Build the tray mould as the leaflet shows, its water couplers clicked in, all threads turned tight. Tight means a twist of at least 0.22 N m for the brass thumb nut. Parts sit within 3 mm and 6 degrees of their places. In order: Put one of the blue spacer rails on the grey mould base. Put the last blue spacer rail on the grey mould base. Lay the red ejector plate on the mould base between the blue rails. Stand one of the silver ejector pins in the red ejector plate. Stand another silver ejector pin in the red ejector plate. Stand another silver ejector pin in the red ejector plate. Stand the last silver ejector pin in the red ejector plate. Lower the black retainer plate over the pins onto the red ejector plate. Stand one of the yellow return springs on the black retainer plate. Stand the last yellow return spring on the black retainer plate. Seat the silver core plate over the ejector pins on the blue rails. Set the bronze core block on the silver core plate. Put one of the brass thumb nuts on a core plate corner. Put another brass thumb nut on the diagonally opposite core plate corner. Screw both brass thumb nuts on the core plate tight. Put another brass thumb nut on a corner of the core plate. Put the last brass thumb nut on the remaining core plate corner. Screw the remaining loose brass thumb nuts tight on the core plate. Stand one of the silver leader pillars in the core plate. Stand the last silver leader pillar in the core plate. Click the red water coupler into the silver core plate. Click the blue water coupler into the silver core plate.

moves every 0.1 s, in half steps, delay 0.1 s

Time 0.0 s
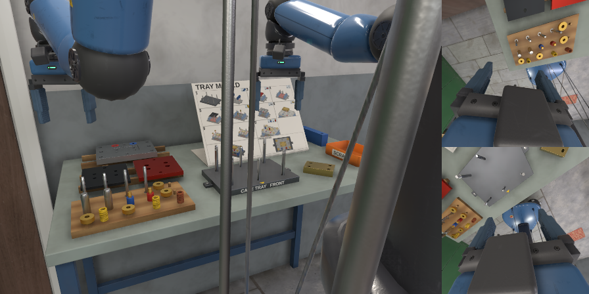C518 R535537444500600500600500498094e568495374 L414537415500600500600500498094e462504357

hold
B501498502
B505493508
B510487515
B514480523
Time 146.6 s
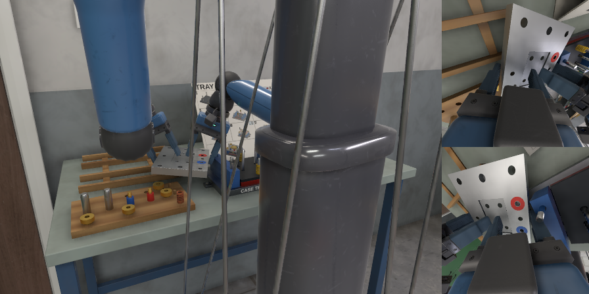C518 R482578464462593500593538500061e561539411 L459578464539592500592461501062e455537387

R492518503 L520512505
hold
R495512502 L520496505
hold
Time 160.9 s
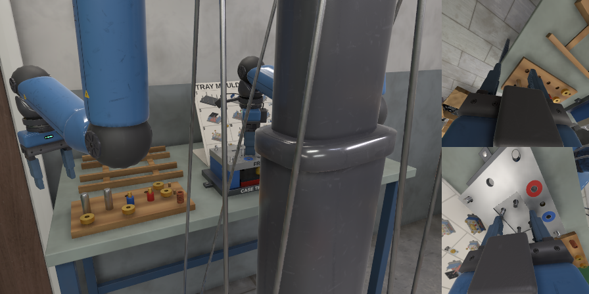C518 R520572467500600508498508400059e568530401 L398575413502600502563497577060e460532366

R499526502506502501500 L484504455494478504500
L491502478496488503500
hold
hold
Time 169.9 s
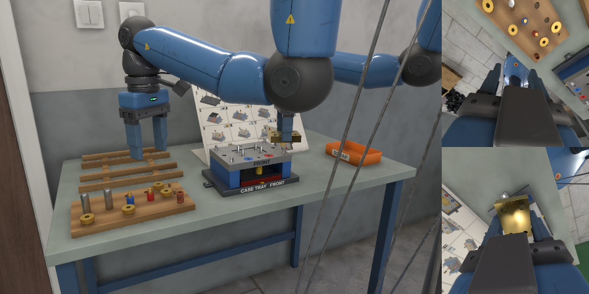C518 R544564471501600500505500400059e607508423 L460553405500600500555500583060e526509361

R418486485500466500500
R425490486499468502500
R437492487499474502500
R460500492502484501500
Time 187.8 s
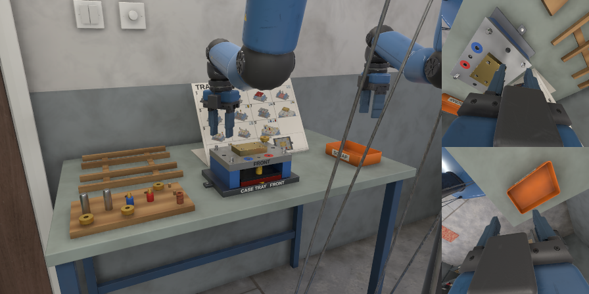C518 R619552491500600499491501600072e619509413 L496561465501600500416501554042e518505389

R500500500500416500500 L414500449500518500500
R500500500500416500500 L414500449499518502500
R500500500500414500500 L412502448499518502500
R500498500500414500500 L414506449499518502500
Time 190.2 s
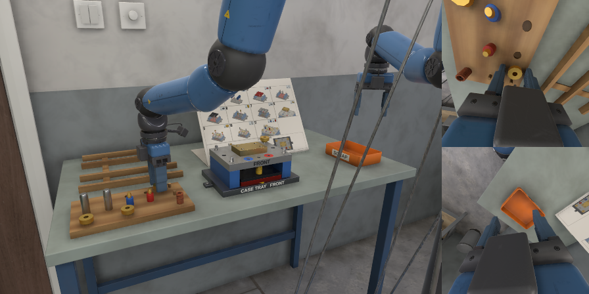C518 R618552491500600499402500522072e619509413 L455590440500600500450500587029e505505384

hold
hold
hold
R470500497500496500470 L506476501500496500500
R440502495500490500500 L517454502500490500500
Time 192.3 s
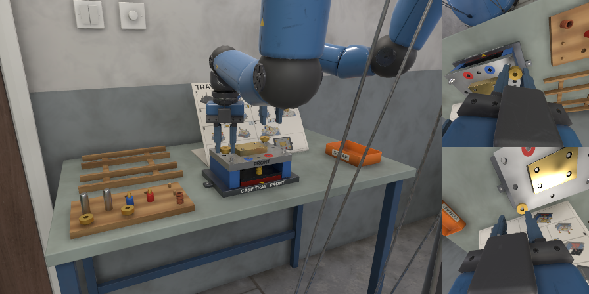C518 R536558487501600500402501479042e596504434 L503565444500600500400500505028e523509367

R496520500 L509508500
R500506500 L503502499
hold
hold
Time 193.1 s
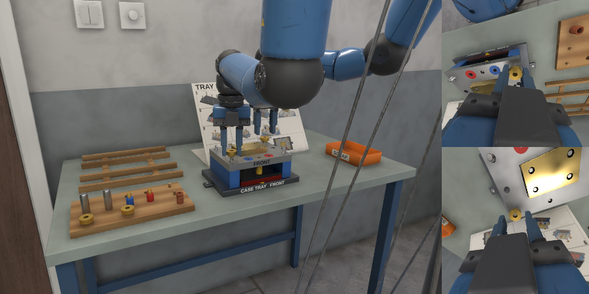C518 R534567487500600500402500478042e594503435 L505568445500600500400500500028e524509367

R500516500 L500514500
R500506500 L500514500
L500508500
hold
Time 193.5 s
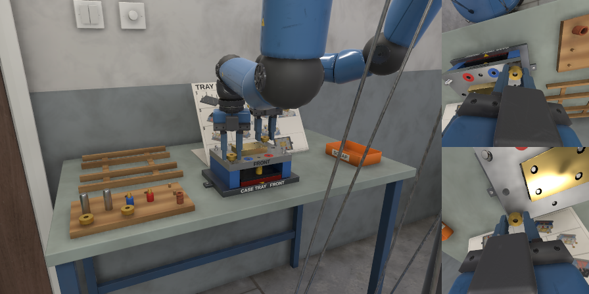C518 R534570487500600500402500479029e594503435 L505571445500600500400500500028e524509367

hold
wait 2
R501502498500542500500 L500504500500546500500
R501502498500586500500 L500504500500592500500
R501502498500602500500 L500504500500608500500
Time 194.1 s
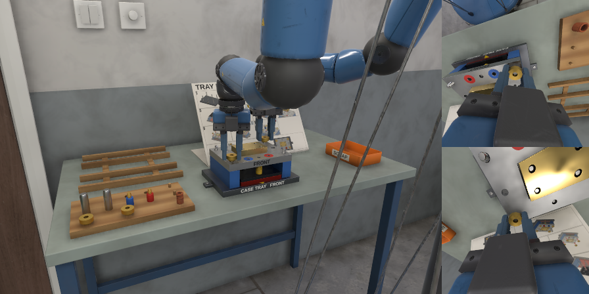C518 R534571487500600500400500491028e594503435 L505571445500600500401500513028e524509367

R501502498500602500500 L500504500500610500500
R500502500500604500500 L500504500500612500500
R500502500500604500500 L500504500500612500500
R500502500500604500500 L500504500500612500500
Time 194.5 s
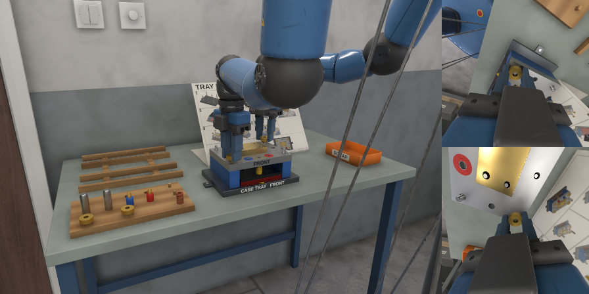C518 R534571487500600500423500563028e594503435 L505571445500600500442500582028e524509367

R500502500500602500500 L500504500500610500500
R500500500500602500500 L500504500500610500500
R500500500500602500500 L500504500500612500500
R500500500500602500500 L500504500500612500500
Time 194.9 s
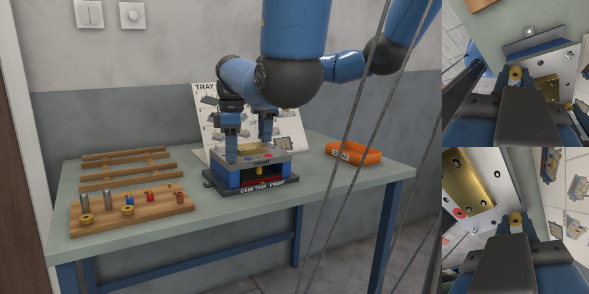C518 R534571487500600500490500599028e594503435 L505571445500600500522500598028e524509367

R500500500500602500500 L500502500500610500500
R500500500500602500500 L500502500500610500500
R500500500500602500500 L500502500500612500500
R500500500500602500500 L500502500500612500500
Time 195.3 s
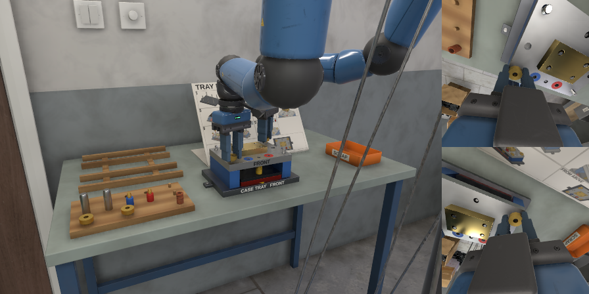C518 R534571487500600500562500578028e594503435 L505571445500600499587500550028e524509368

R500500500500602500500 L500502500500610500500
R500500500500602500500 L500502500500610500500
R500500500500602500500 L500502500500612500500
R500500500500602500500 L500502500500612500500
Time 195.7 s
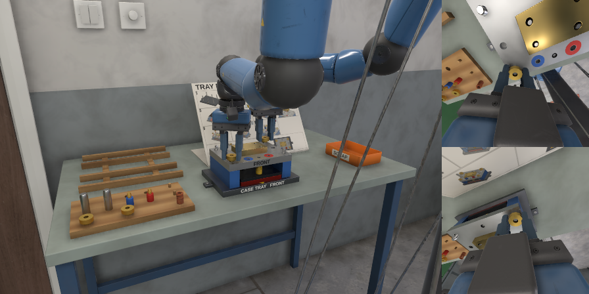C518 R534571487500600500599500512028e594503435 L505571445500600500595500469028e524509367

R500500500500602500500 L500502500500610500500
R500500500500604500500 L500502500500610500500
R500500500500604500500 L500502500500612500500
R500500500500602500500 L500502500500612500500
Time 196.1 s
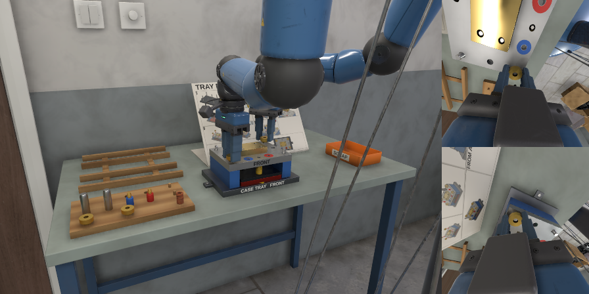C518 R534571487500600500573500431028e594503435 L505571445500600500531500405028e524509367

R500500500500602500500 L500500500500610500500
R500500500500602500500 L500500500500610500500
R500500500500602500500 L499500502500610500500
R500500500500602500500 L499500502500610500500
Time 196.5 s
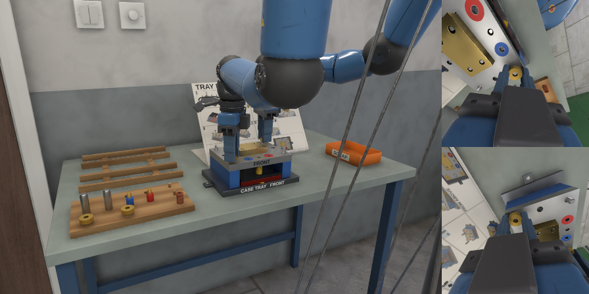C518 R534571487500600500513500401028e594503435 L505571445500600500460500408028e524509367

R500500500500594500500 L499500502500602500500
R501500498500558500500 L499500502500564500500
R501500498500520500500
hold
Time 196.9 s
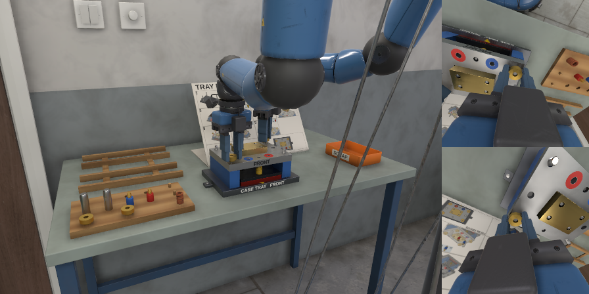C518 R534571487500600500452500412028e594503435 L505571445500600500411500455028e524509367

hold
R501500498500500500510 L499500502500500500510
R501500498500500500509 L499500502500500500509
hold
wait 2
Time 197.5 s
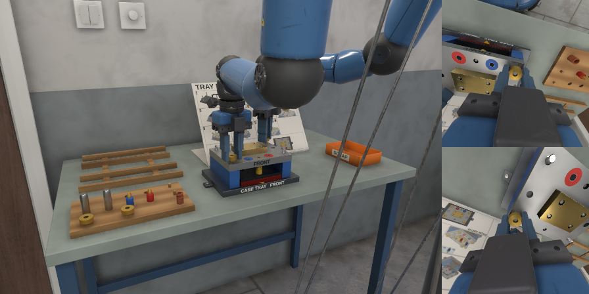C518 R534571487500600500450500413028e594503435 L505571445500600500410500457028e524509367

R500498500
R500498500500474500500 L501500498500474500500
R500500500500432500500 L501500498500430500500
R500500500500402500500 L501500498500402500500
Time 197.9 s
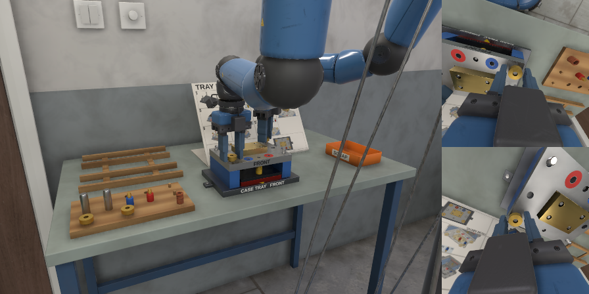C518 R534571487500600500457500410037e594503435 L505571445500600500414500450037e524509367

R500498500500392500500 L500500500500394500500
R500498500500392500500 L500500500500392500500
R500500500500392500500 L500498500500392500500
R500500500500392500500 L500498500500392500500
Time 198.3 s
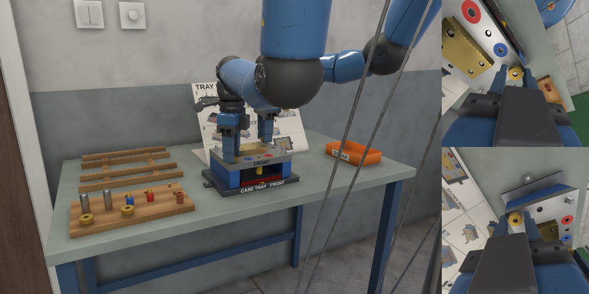C518 R534571487500600500533500406037e594503435 L505572445500600500474500404037e524509367

R500500500500392500500 L500500500500392500500
R500500500500392500500 L500500500500392500500
R500500500500390500500 L500500500500390500500
R500500500500390500500 L500500500500390500500
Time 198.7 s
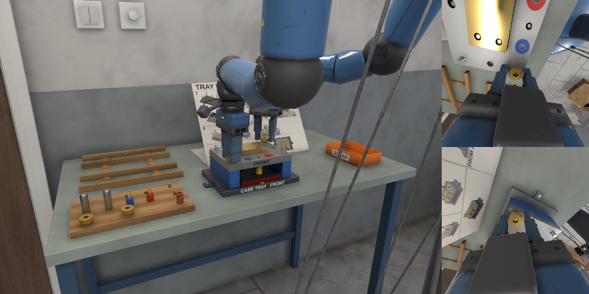C518 R534571487500600500591500459037e594503435 L505572445500600500553500415037e524509367

R500498500500392500500 L501500498500392500500
R500498500500392500500 L501498498500392500500
R500500500500392500500 L500498500500392500500
R501500498500392500500 L500500500500392500500
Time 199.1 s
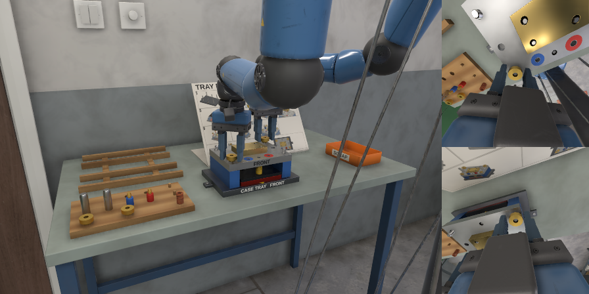C518 R534571487500600500592500540037e594503435 L505571445500600500598500481037e524509367

R500500500500392500500 L500500500500392500500
R500500500500392500500 L500500500501392498500
R500500500500392500500 L500500500501392498500
R500498500500392500500 L501500498500392500500
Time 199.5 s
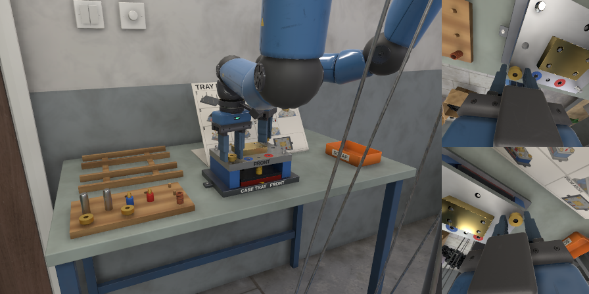C518 R534571487500600500533500594037e594503435 L505571445500600500581500559037e524509367

R500498500500392500500 L500500500500392500500
R500500500500392500500 L500498500500392500500
R500500500501392498500 L500498500500392500500
R500500500500392500500 L500500500500392500500
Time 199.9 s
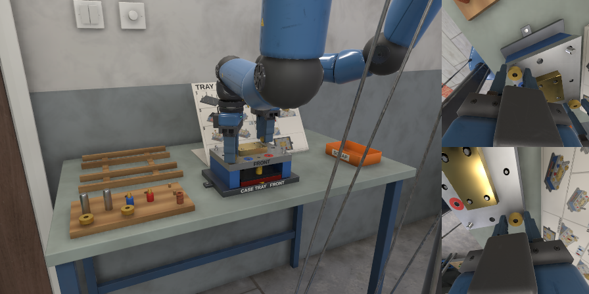C518 R534571487500600500453500588037e594503435 L505571445500600500511500599037e524509367

R501500498500392500500 L500500500500390500500
R503500499500392500500 L500500500500392500500
R500498500500392500500 L500500500500392500500
R500498500500392500500 L501500498500392500500
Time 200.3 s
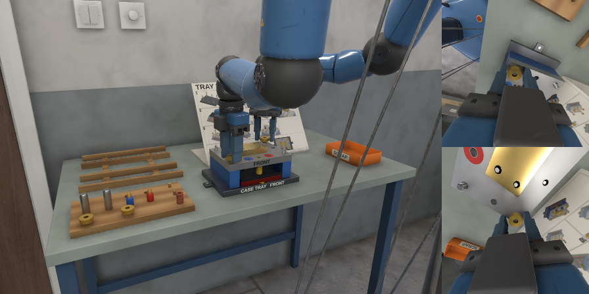C518 R534571487500600500403500526037e594503435 L505572445500600500435500576037e524509367

R500500500500392500500 L500498500500392500500
R500500500500416500500 L500498500500416500500
R500500500500460500500 L500500500500460500500
hold
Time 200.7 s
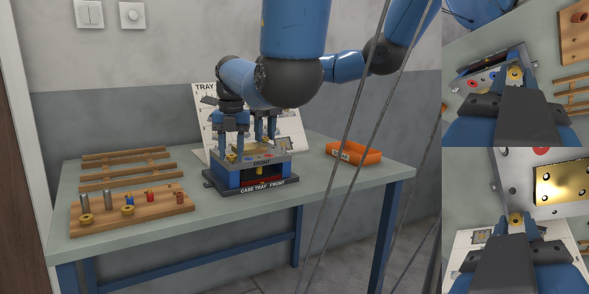C518 R534571487500600500412500453037e594503435 L505571445500600500401500511037e524509367

hold
R500498500500500500481 L500498500500502500481
hold
hold
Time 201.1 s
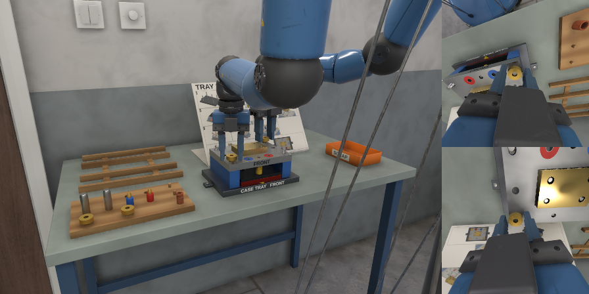C518 R534571487501600500414500449037e594503435 L505571445500600500400500507037e524509367

hold
hold
hold
R501500498500526500500 L500500500502524501500
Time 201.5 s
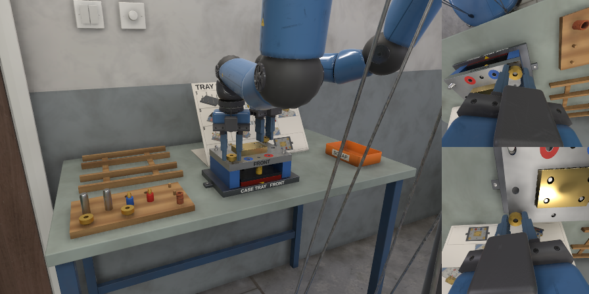C518 R534571487500600500414500449028e594503435 L506571445501600500400501507028e524509367

R501500498500570500500 L500500500502568501500
R500500500500598500500 L500500500500598500500
R500500500500606500500 L498500499500608500500
R500500500500608500500 L498500499502608501500
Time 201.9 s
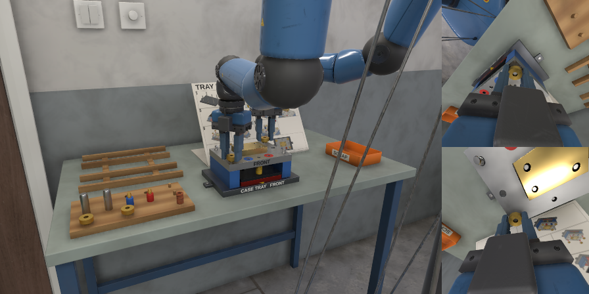C518 R534571487500600500400500501028e594503435 L506571445501600500418501557028e524509367

R500500500500608500500 L498500499502608501500
R500500500500608500500 L498500499500608500500
R500500500502608501500 L498500499500610500500
R500500500500608500500 L498500499502610501500
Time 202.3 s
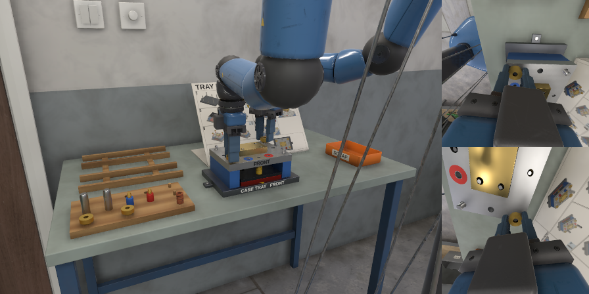C518 R534571487500600500441500580028e594503435 L506571445501600499497501600028e524509367

R500500500500608500500 L497500501502610501500
R500500500501610498500 L497500501500610500500
R500500500501610498500 L497500501500608500500
R500500500500608500500 L497500501502608501500
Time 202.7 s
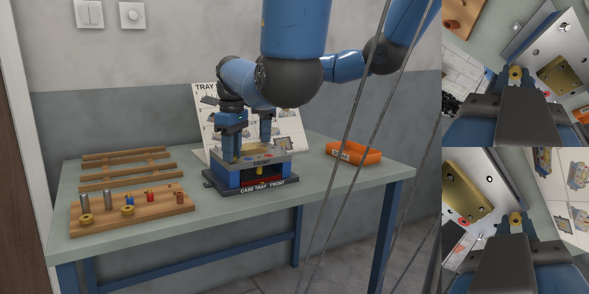C518 R534571487500600500509500600028e594503435 L506572445500600499564500577028e524509368

R500500500500608500500 L499500502500610500500
R500500500501608498500 L499500502500610500500
R500500500500608500500 L499500502500608500500
R500500500500608500500 L499500502500608500500
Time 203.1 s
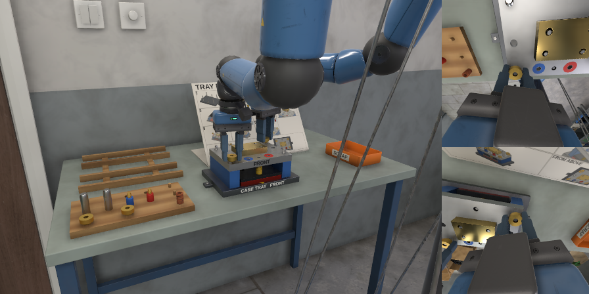C518 R534571487500600500579500562028e594503435 L505572445500600499600500505028e524509367

R500500500501608498500 L499500502501610498500
R500500500501608498500 L499500502500610500500
R500500500500608500500 L499500502500610500500
R500500500500610500500 L499500502500610500500
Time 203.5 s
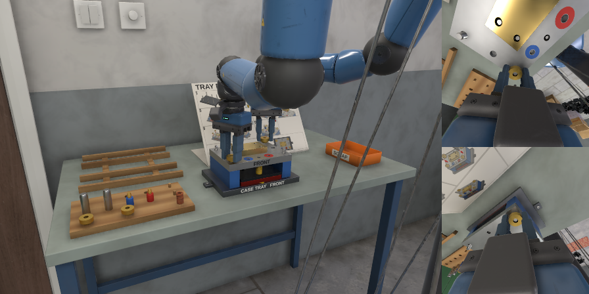C518 R534571487500600500597500474028e594503435 L505572445499600500563500422028e524509367

R500500500501610498500 L499500502500608500500
R500500500500608500500 L500500500500608500500
R500500500500608500500 L500500500500608500500
R500500500500608500500 L500500500500610500500
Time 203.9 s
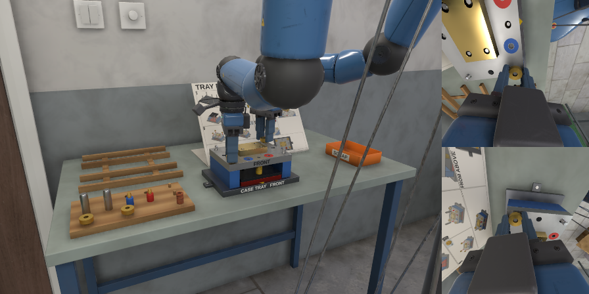C518 R534571487500600500546500411028e594503435 L505572445500600500486500401028e524509367

R500500500500608500500 L500500500500610500500
R500500500500608500500 L500500500500608500500
R500500500500608500500 L500500500500608500500
R500500500500584500500 L500500500500584500500
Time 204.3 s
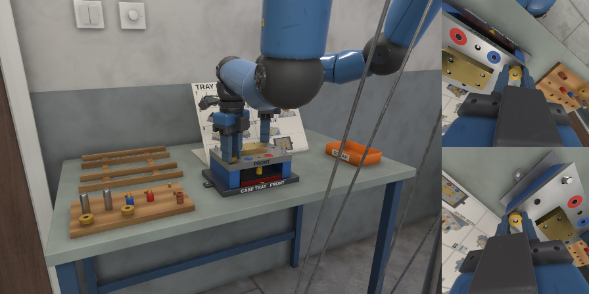C518 R534571487500600500467500406028e594503435 L505572445500600500418500443028e524509367

R500500500500540500500 L500500500500542500500
R500500500500510500500
hold
hold
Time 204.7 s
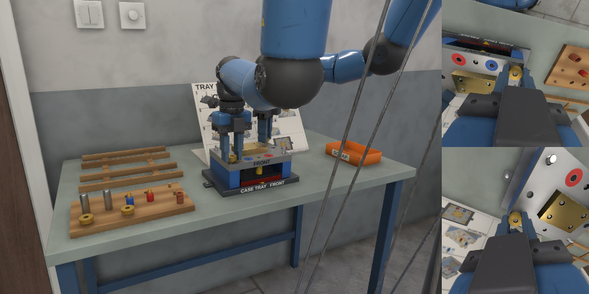C518 R534571487500600500451500413028e594503435 L505572445500600500409500459028e524509367

R500500500500500500510 L500500500500498500510
R500500500500500500509 L500500500500500500509
hold
hold
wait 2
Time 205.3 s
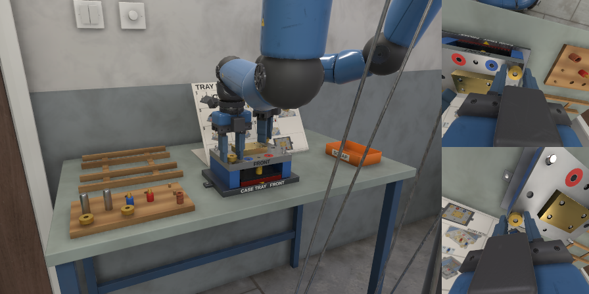C518 R534571487500600500451500413037e594503435 L505572445500600500409500460037e524509367

R501500498500476500500 L500500500500474500500
R501500498500432500500 L500500500500430500500
R500500500500402500500 L500500500500402500500
R500498500500392500500 L500498500500394500500
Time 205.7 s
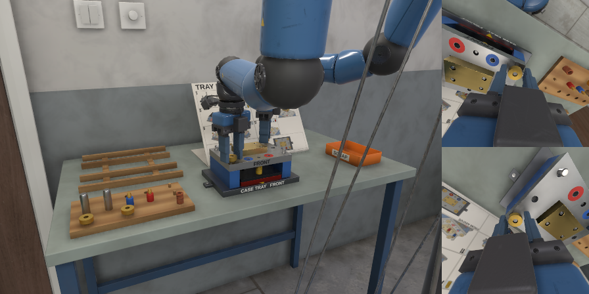C518 R534571487500600500482500402037e594503435 L505572445500600500428500431037e524509367

R500498500500392500500 L500498500500392500500
R500500500500392500500 L500500500500392500500
R500500500498392499500 L500500500500392500500
R500500500498392499500 L500500500500392500500
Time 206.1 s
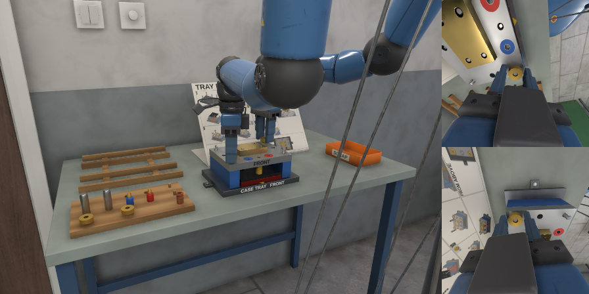C518 R534571487500600500560500420037e594503435 L505572445500600500501500400037e524509367

R500500500500392500500 L501500498500392500500
R500500500500392500500 L501500498500392500500
R500498500500392500500 L500498500500392500500
R500498500500392500500 L500498500500392500500
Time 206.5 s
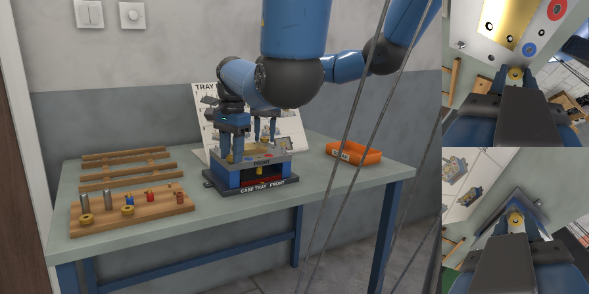C518 R534571487500600500600500500037e594503435 L505572445499600500581500441037e524509367

R501500498500392500500 L500500500500392500500
R501500498500392500500 L500500500500392500500
R500500500500392500500 L500500500501392498500
R500500500500392500500 L500500500501392498500
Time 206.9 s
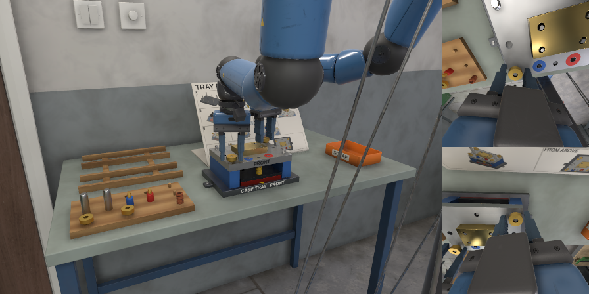C518 R534571487500600500575500566037e594503435 L505572445500600500600500508037e524509367

R500498500500390500500 L501500498500392500500
R500498500500390500500 L500498500500392500500
R500500500500392500500 L500498500500392500500
R500500500500392500500 L500500500500390500500
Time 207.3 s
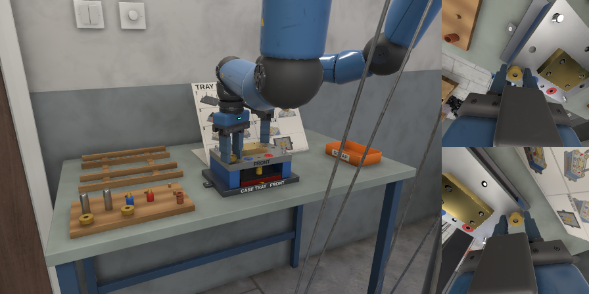C518 R534571487500600500492500600037e594503435 L505572445500600500553500585037e524509367

R500500500500392500500 L500500500500392500500
R500500500500392500500 L500500500500392500500
R500500500500392500500 L500498500500392500500
R500498500500392500500 L501498498500392500500
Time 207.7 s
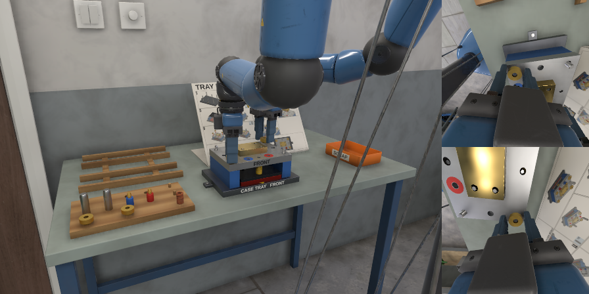C518 R534571487500600500429500570037e594503435 L505572445500600500484500599037e524509367

R500498500500392500500 L500500500500392500500
R500500500500392500500 L500500500500390500500
R501500498500392500500 L500500500500392500500
R500500500500392500500 L501500498500392500500
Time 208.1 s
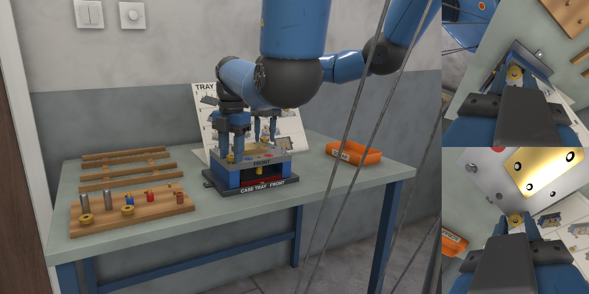C518 R534571487500600500400500495037e594503435 L505572445500600500417500555037e524509368

R500500500500416500500 L501500498500416500500
R500498500500460500500 L500498500502460501500
hold
hold
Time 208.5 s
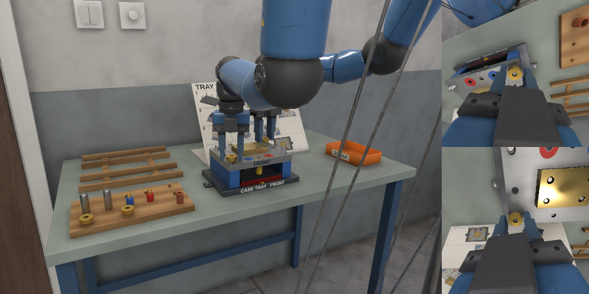C518 R534571487500600500414500449037e594503435 L505572445500600500400500510037e524509367

R501500498500500500481 L500500500500502500481
hold
R500500500
hold
hold
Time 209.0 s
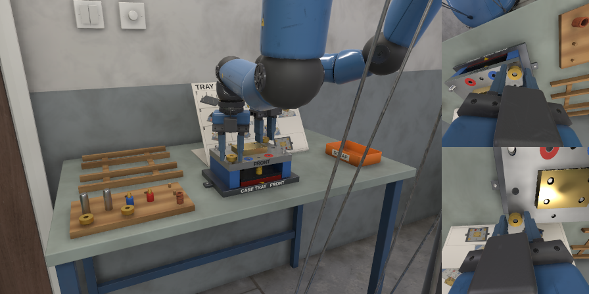C518 R534571487500600500414500449037e594503435 L505572445500600500401500511037e524509367

hold
hold
hold
R500500500502526501500 L500500500500524500500
R500500500502570501500 L500500500500568500500
